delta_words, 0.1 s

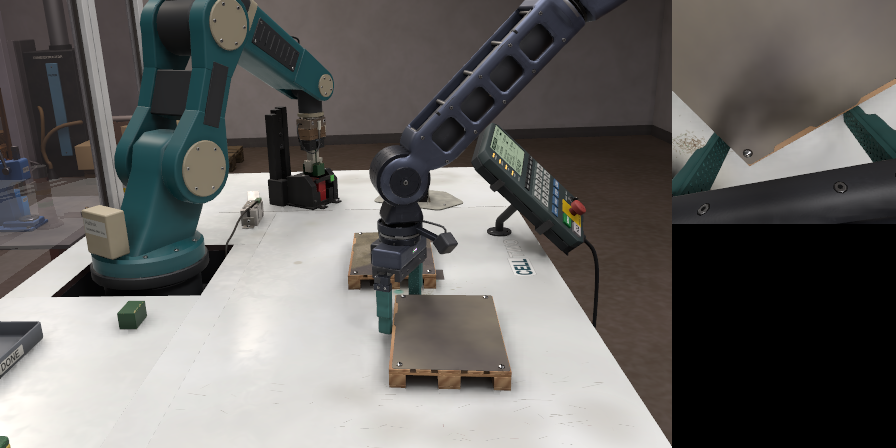R 84 459 953, 0 100 0, -48 0 -88, 110. Camera 482, -1 31 95, 100 5 0

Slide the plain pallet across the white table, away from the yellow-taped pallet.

R right 37 near 36 ccw 2
